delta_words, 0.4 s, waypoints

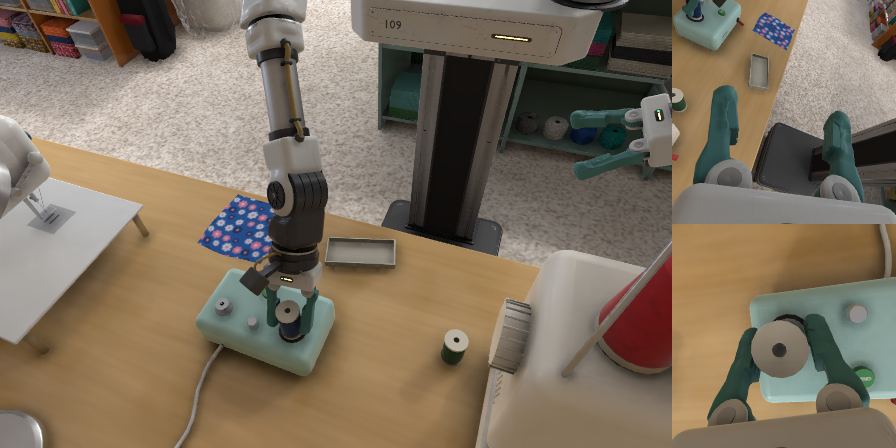R -105 565 312, -15 86 -48, -96 -1 27, 33. L 285 365 433, -87 42 28, 24 -14 96, 72. Camera 665, -5 75 66, 100 7 0

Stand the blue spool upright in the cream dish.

R up 46 near 1 tipaway 0 close 10 L right 0 tipaway 0
